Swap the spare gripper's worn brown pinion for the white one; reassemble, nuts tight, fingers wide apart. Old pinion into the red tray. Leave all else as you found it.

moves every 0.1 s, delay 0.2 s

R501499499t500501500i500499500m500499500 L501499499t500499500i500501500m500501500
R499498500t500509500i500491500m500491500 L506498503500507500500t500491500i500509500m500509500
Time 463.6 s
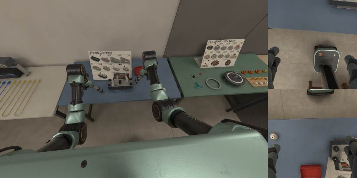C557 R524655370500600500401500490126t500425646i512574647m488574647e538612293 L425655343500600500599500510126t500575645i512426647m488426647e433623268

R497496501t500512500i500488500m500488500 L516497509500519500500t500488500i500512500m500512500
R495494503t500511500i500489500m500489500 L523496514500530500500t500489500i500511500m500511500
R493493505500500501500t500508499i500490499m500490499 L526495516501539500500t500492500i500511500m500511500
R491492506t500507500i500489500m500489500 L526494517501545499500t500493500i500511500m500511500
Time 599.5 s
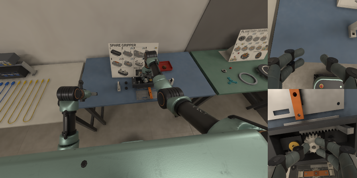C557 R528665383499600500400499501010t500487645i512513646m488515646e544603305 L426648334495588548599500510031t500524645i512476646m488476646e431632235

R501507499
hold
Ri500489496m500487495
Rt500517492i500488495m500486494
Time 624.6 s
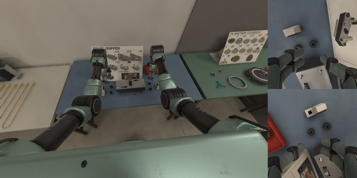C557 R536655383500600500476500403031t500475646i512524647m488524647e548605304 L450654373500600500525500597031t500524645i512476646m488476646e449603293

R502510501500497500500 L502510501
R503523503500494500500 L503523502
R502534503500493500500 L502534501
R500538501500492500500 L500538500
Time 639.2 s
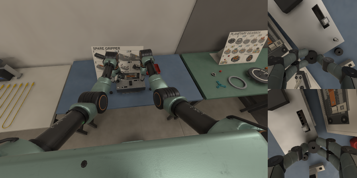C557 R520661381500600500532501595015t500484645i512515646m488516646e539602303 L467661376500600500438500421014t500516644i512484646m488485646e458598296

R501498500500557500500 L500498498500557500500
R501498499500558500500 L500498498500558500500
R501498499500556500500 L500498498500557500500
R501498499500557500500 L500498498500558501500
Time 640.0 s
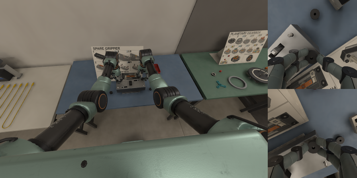C557 R519661382499600500590500456015t500484645i512515646m488516646e539601304 L467661376500600500431500572014t500517644i512484646m488486646e458597296

R501498499500541500500 L500498498500541500500
R501498498500517500500 L500498498501517500500
Rt500519491i500486495m500484494 Lt500481491i500517493m500515494
Rt500516493i500490496m500487495 L499498498500500500500t500485494i500514495m500512496
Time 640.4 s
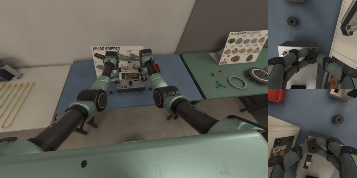C557 R519661382499600500542500409015t500484645i512515646m488517646e539601304 L468661376500600499491501600014t500516644i512484646m488486646e458596297

hold
Lt500484493m500513495
Rt500516493
R500497498500498500500t500507497i500495498m500494498 L499497498500498500500t500493497i500507498m500506498
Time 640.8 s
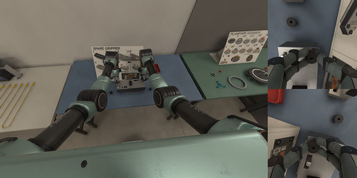C557 R520661382499600500542500409015t500484645i512515646m488517646e539601304 L468661376501600499492501600015t500517645i512484646m488485646e458596297

R500495498500494500500t500499500i500501500m500501500 L499495498500494500500t500501500i500499500m500499500
R500493498500478500500t500498500i500502500m500502500 L499493498501478501500t500502500i500498500m500498500
R500491498501458500500t500498500i500503500m500503500 L499491498501458501500t500502500i500497500m500497500
R499492498501447500500t500498500m500502500 L500492497500447500500t500503500i500497500
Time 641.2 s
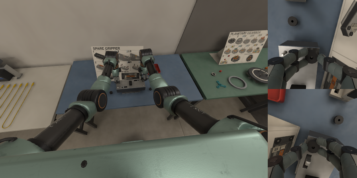C557 R519661382499600499549500413018t500482645i512517646m488518646e539601304 L467660376500600499483501599018t500518645i512483647m488483647e458596297

R499496497500442500500t500498500i500503500 L500496497500442500500t500501500
R500498498500442500500t500498500 L499499498500442500500t500501500m500497500
R500499498500443500500t500498500i500502500m500501500 L500499498500443500500t500501501
R500499497500442500500 L500499497500442500500i500499500
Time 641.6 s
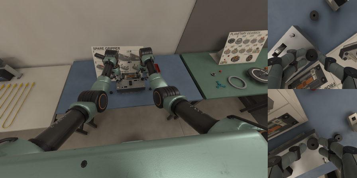C557 R519658382500600500596500473023t500479645i512519646m488520646e539601305 L467658376500600500418500558023t500521645i512480647m488482647e458597297

R500499497500443500500m500501500 L500499497500444500500
R501499498500442500500 L500498497500442500500t500501500m500499500
R501499498500443500500 L500498498500442500500
R501498498500443500500 L500499497500443500500
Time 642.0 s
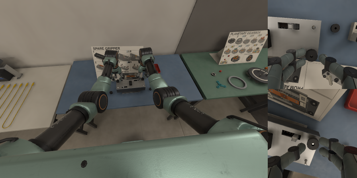C557 R519658382500600500583500555026t500478645i512521646m488521646e539601304 L467658376500600500403500476026t500522646i512479647m488479647e458598296

R501499498500443501500 L500499498500444500500
R501499498500443501500 L501499498500443500500
R501499499501443500500 L501498498500442500500
R501498499501443500500 L501498498500442500500
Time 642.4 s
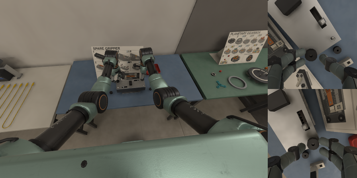C557 R520658381500600499513501599026t500478645i512521646m488521646e539602304 L467658376500600499454500411027t500522646i512479647m488478647e458598296

R501499499500443500500 L501499498500444500500
R501499499500443500500 L501499499500443500500
R500499499500444500500 L501499499500444500500
R500499499500443500500 L500498499500444501500
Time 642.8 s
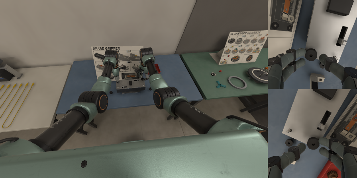C557 R520658382500600500433500574026t500478645i512521646m488521646e539602304 L468658376500600499538499407027t500522646i512479647m488478647e458598296

R500498499500443500500 L500499499500443501500
R501498500500442500500 L500499499500442500500
R500500500501443500500 L500500499501443500500
R500501500501444500500 L500501499500443500500
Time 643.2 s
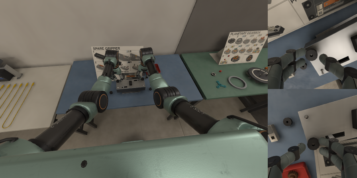C557 R520658382500600499400500499026t500478645i512521646m488521646e539601304 L468658376500600499595500468027t500522646i512479647m488478647e459597297

R499502499500443500500 L500502499500443500500
R499503499500443500500 L499503500500443501500
R499504499500442500500 L499504499500443500500
R499502499500444500500 L499502499500444500500
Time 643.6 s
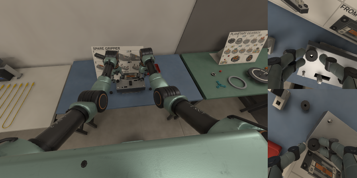C557 R520659382500600500436500424026t500478645i512521646m488521646e539601305 L468659376500600500586500550027t500522646i512479647m488478647e458597297

R500500498500454500500 L499501499500454500500
R500499498500476500500 L500499498500476500500
hold
hold
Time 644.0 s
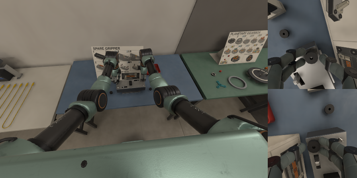C557 R520661382500600499502499400026t500478645i512521646m488521646e539600305 L468661377500600500532500595027t500522646i512479647m488478647e458596297

R500499498
Rt500504500i500496500m500495500 Lt500495500i500506500m500505500
R500499498501502500500 L500499499500502500500
R500499499501503500500t500504500 L500499499500503500500t500495500m500505500
R500499499500505500500i500496501m500501500 L499498498500505500500t500497499i500503499m500502499
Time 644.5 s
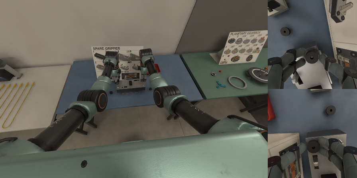C557 R520661382500600500504500400023t500480645i512519646m488520647e539600305 L468661376500600499530500595023t500521646i512481647m488480647e458596297

R500499499500516500500t500503499i500499500m500497499 L500498498501516500500t500487495i500511496m500509497
R501499499500536500500t500513495i500491497m500488496 L500499498501536500500t500477489i500518492m500516493
R501499498500551500500t500519491i500486494m500481493 L501499498500552500500t500474487i500521491m500518492
R501498498500556500500t500516493i500487495m500483494 L500498498500557500500
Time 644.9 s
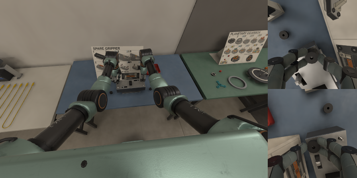C557 R520661382500600500485500401019t500482645i512517647m488520647e539601305 L468661376500600500547500588018t500518645i512483647m488484646e458596297

R501498498500558500500t500517493i500486495m500482494 L500498497500558500500t500475488i500522491m500517493
R500498498500557500500t500519491i500484493m500481492 L500498497501556500500
R500498498500558500500t500522489i500482492m500479491 L500498497501557499500
R500498498500557500500t500523489m500478491 L500498497500557499500
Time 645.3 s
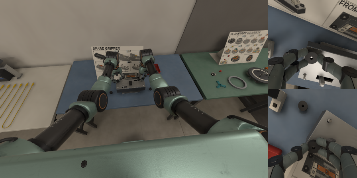C557 R520661382500600499416499445015t500484644i512516646m488517647e539601304 L468661376500600500597500523016t500517645i512483646m488485646e458597297

R500498498500557500500m500479491 L500498497500558500500
R500498498500557500500 L500498497500557500500
R500498499500558499500 L499498497500557500500
R500498499500557499500 L499498498500557500500
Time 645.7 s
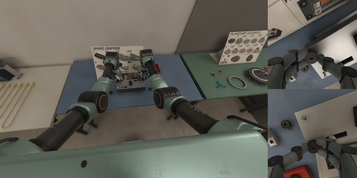C557 R520661381499600499404500526015t500484644i512515646m488517646e539602304 L468661376500600500582500442015t500517645i512483646m488485646e458598296

R500498499501557500500 L499498498500558500500
R500498499501558500500 L499498498500558500500
R500498499500558500500 L499498498500557500500
R500498499500558500500 L499498498500558500500
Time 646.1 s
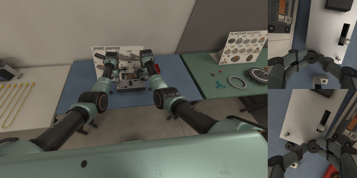C557 R520661381500600500456500590015t500484644i512515646m488517646e539602304 L468661376500600500511500401015t500517645i512483647m488485646e458598296

R500498499500557500500 L499498498500557500500
R500498499500557500500 L500498498500557500500
R501498499500557500500 L500498498500557500500
R501498499500557499500 L500498498500557500500
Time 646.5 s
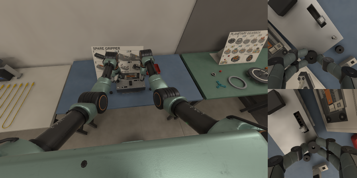C557 R519661381499600500540501592015t500484644i512515646m488517646e539602303 L467661376500600500432500427015t500516645i512483647m488485646e458598296

R501498499500557499500 L500498498500557500500
R501498499500558500500 L500498499500558500500
R501498499500558500500 L500498498500558500500
R501498499500556500500 L500498498500556501500
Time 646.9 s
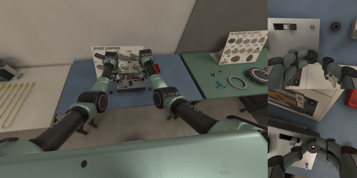C557 R519661381500600500595500530015t500484644i512515645m488517646e539601304 L467661376501600500400501504015t500516645i512483646m488485646e458598296

R501498499500557500500 L501498498500557501500
R501498499500557500500 L501498498500557500500
R501498499500556500500 L501498498500557500500
R501498499500551500500 L500498498501551500500
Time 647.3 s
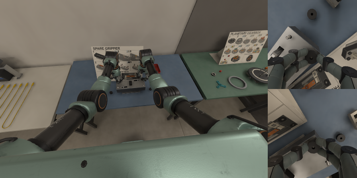C557 R519661382499600500585500448015t500484644i512515645m488517646e539601304 L467661376500600499437500578015t500517645i512483646m488485646e458597297

R501498499500531500500 L500498498501531500500
hold
hold
R500497498t500522490i500484493m500480492 Lt500477489i500521491m500516494
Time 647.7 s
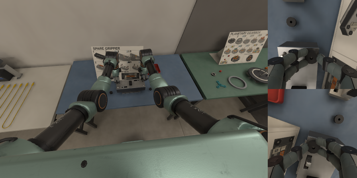C557 R519661382499600499542500409015t500484644i512515645m488517646e539601305 L467661377500600500492500600015t500517645i512483646m488485646e458597297

R500496498500497500500t500511496i500492497m500490497 L500496498500497500500t500488495i500511496m500508497
R500495498500491500500t500499500i500501500m500500501 L499495498500490500500t500501500i500500501m500500501
R500492498501472500500t500499500i500502500m500501500 L499493498500471500500t500501500i500498500m500499500
R499490498501453500500t500498500i500502500m500502500 L499490497500453500500t500502500i500497500m500498500
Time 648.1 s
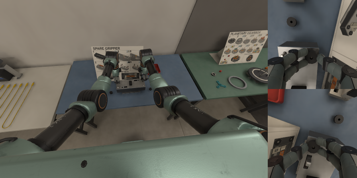C557 R520661382499600499545500411016t500483645i512515646m488517647e539601304 L468661376500600499488501599017t500517645i512483647m488484646e458596297

R499492497501444500500t500498500i500502500m500502499 L499492497501444500500t500502499m500498499
R499497497500442500500 L499497497500443500500t500502500i500497500
R500500497500443500500t500497500i500503500 L499499498500444500500t500502500m500497500
R500499498500442500500m500501500 L499499498500443500500
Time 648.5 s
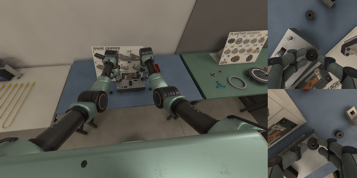C557 R519658382499600500591501459021t500481645i512518646m488520647e539601305 L467659376500600500428500569022t500520645i512480647m488482646e458597297

R500499497500443500500t500498500i500502500 L500499497500443500500t500502501
R500498498500442500500i500502501 L501498497500442500500
R501499498500444500500 L501498497500443500500t500501500
R501499498501442500500 L500499498500442500500
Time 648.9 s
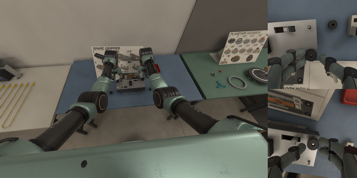C557 R519658382499600500591501542025t500478645i512520646m488521647e539601304 L467658376500600500400500491026t500522645i512478647m488480646e458598296

R501499498501443500500 L500499498500443500500
R501499498500443500500 L500499498500443500500m500499500
R501499498500443500500 L501499498500443500500
R501499498500442500500 L501499498500442500500
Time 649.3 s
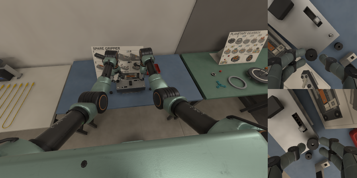C557 R519658382500600500529500596026t500478645i512522647m488521647e539602304 L467658376500600500441500419026t500522645i512478647m488479646e458598296

R501499498500442500500 L501498498500442500500
R501499499500443500500 L501498498500443500500
R501499500500443500500 L501499499500443500500
R501498500500443500500 L500499499500443500500
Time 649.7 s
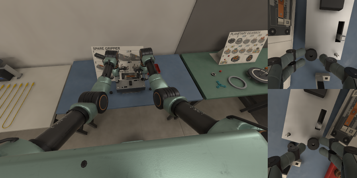C557 R520658381500600500446500584026t500478645i512522647m488521647e539602304 L468658376500600500523500403027t500522645i512478647m488479646e458598296

R501498499500443500500 L500498499500443500500
R500498499501442500500 L500498499500442500500
R500499499501442500500 L501499499500442500500
R500500499500444500500 L500501499500444500500
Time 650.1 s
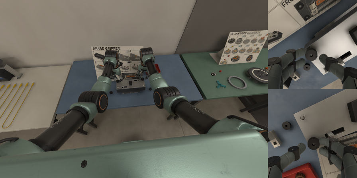C557 R520658382500600500401500513026t500478645i512522647m488521647e539601304 L468658376500600500589499454027t500522645i512478647m488479646e458598296

R500502500500442500500 L500502500500442501500
R499503500500443500500 L499503500500443501500
R499504499500442500500 L500504499500442500500
R499503499500443500500 L499503498500443500500
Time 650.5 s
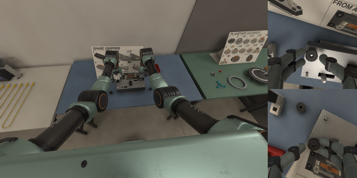C557 R520659382500600500424500435026t500478645i512522647m488521647e539601304 L468659376500600500593500536027t500522645i512478647m488479646e458597297

R499501499500444500500 L499501499500444500500
R499500498500459500500 L499500499500459500500
R500499498501483500500 L500499498500483500500
hold
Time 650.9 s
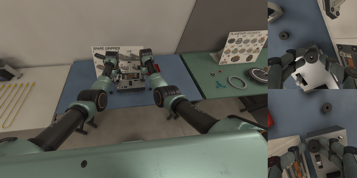C557 R520661383500600499497499400026t500478645i512522647m488521647e539600305 L468661377501600499537500593027t500522645i512478647m488479646e458596297

hold
R500499499500502500500t500501501i500498500m500498500 L500499498500502500500t500499500i500503499m500501500
R500499499500503500500t500504501i500494500m500495500 L499499498500503500500t500496500i500506499m500504500
R500498499500504500500t500504500m500495500 L499498499501504500500
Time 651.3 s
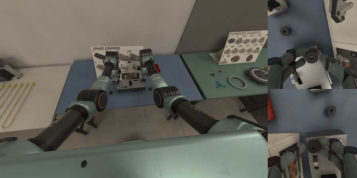C557 R520661382500600500504500400026t500478645i512522647m488521647e539601305 L468661377500600499529500596027t500522645i512478647m488479646e458596297

R500498498500509500500t500506500i500494500m500499500 L500498498501510500500t500496500i500505500m500504500
R500499498500528500500t500505498i500496498m500495498 L501499498500528500500t500498500i500499500m500499500
R501499498500547500500t500515494i500489495m500487495 L501499498500547500500t500491497i500506498m500506498
R501499499500556500500t500518491i500487494m500484493 L501499497500556500500t500481492i500514494m500513495
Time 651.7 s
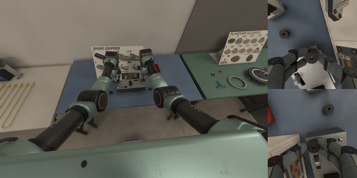C557 R520661382500600500492500400020t500481646i512517647m488519647e539601305 L468661377500600500542500591020t500520646i512483647m488482646e458597297

R501498498500557500500t500519491i500486494m500483493 L500499497500557500500t500475487i500522491m500519492
R501498498500556500500t500520490i500484494m500482493 L500499497500556500500t500477488m500517493
R500498498500558500500t500522488i500483492m500480492 L500498497500557500500t500477488i500521491m500517493
R500497498500558500500 L500498497500558500500
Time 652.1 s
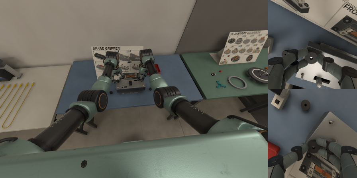C557 R520661382500600499422500438015t500484645i512516646m488517646e539601304 L468661376500600499595500532015t500516644i512484646m488485645e458597297

R500497498501557500500t500522489 L499498497500557499500
R500497498501556500500i500483493 L499498497500557499500t500477489
R500497498500557500500 L499498497501557499500
R500498499500557500500 L499498497501557500500
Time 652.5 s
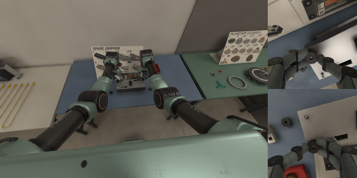C557 R520661381499600500402499519015t500484644i512515646m488517646e539602304 L468661376500600499586500450015t500516644i512484646m488485645e458597297

R500497499500558499500 L499498498500558500500
R500497499500557499500 L499498498500557500500
R500498499500557500500 L499498498500557500500
R500497499500558500500 L499498498500557500500
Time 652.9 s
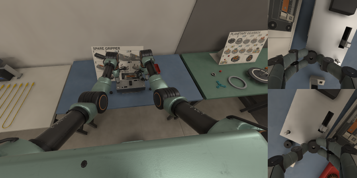C557 R520661381500600500449500586015t500484644i512515646m488517646e539602303 L468661376500600500519500402015t500516644i512484646m488485645e458598296

R500497499500558500500 L499498498500558500500
R500498500500558500500 L499498499500558500500
R500498500500558500500 L499498499500558500500
R500497500500558499500 L500498499500558500500
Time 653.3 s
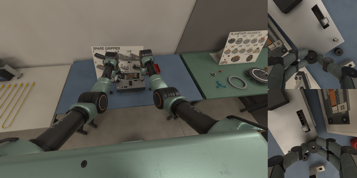C557 R519661381499600499531501595015t500484644i512515646m488517646e539602303 L467661376500600500439500421015t500516644i512484646m488484645e458598296

R501497500500557499500 L500498499500557500500
R501498499501556500500 L500498499500556500500
R501498499501557500500 L500498499500557500500
R501497499500558500500 L500498499500558500500t500478490i500520492m500516495
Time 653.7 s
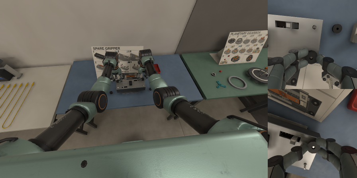C557 R519661382500600499592500539015t500484644i512515646m488517646e539601304 L467661376500600500400500494015t500516644i512484646m488485645e458597296

R501498499500558500500 L501498498501558500500t500477489i500521491m500517494
R501498499500558500500 L501498498501558500500
R501497499500557500500 L501498498500557500500
R501497499500557500500 L501498498500557500500
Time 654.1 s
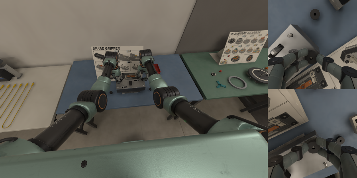C557 R519661382500600500590500456015t500484644i512515646m488517646e539601304 L467661376500600500430500572015t500516644i512484646m488485646e458597297

R501497499500540500500 L501498498500540500500
R501497498500518500500 L500498498500518500500
Lt500480491i500518493m500514495
Lt500484493i500515494m500511496
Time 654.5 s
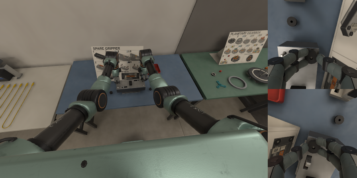C557 R520661382500600500542500409015t500484644i512515646m488517646e539601304 L467661376500600499491501600015t500516644i512484646m488485646e458596297

Rt500520490i500485494m500482493 Lt500486494i500514495m500510497
R500496498500497500500t500509496i500493497m500492497 L500497498501497500500t500493498i500506498m500505499
R500495498500494500500t500499500i500501500m500501500 L500496498501494500500t500500499i500500499m500500499
R500493498501478500500t500499500i500502500m500502500 L500494498500478500500t500501500i500499500m500499500
R500491498501458500500t500498500i500503500m500503500 L499492497500458500500t500502500i500498500m500498500
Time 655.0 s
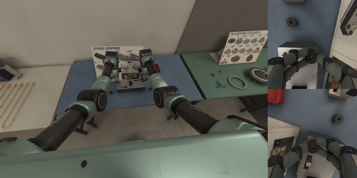C557 R520661382500600499543499410016t500483644i512515646m488517646e539601304 L467661376500600499490501600016t500517645i512484646m488484646e458596297

R499492497500446500500 L499492497500446501500i500498500m500498500
R499496497500444500500t500498500i500502500m500501500 L499496497500444500500
R500498498500443500500t500498500i500502500m500501500 L499498498500443500500t500502500i500498500m500498500
R500500498500443500500t500498500i500502500 L499499498500443500500t500503500m500498500
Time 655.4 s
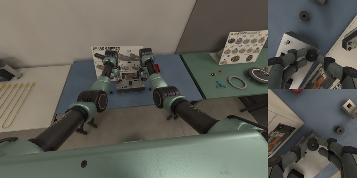C557 R519659382500600500583500444021t500481645i512518646m488520646e539601304 L467659376500600500441500581020t500519645i512481646m488482646e458597297

R500499498500443500500t500498501i500502501 L500499498500443500500m500498500
R501499497500442500500t500498501 L501499497500442500500i500499500
R501499497500443500500 L500498497500444500500
R501499498500444500500 L500498497500444500500
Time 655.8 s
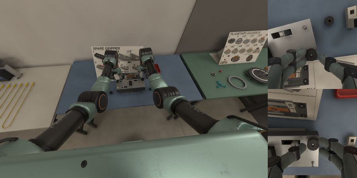C557 R519659382500600500596500526024t500479645i512520646m488521646e539601304 L467659376500600500400500507025t500522645i512479646m488480646e458598296

R501499498500442500500 L500499498500442500500
R501499498500443500500 L501499498500442500500
R501499498500442500500 L501498498500442500500
R501498498500442500500 L501498498500443500500
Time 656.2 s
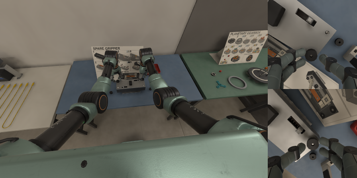C557 R520659382500600500544500590026t500478646i512521647m488521646e539602304 L467659376500600500428500431026t500522645i512479646m488479646e458598296

R501498499500443500500 L500499498500443500500
R501499499500443500500 L500499498500442500500
R501499499500443500500 L501499498500442500500
R501499499500443500500 L501499499500443500500
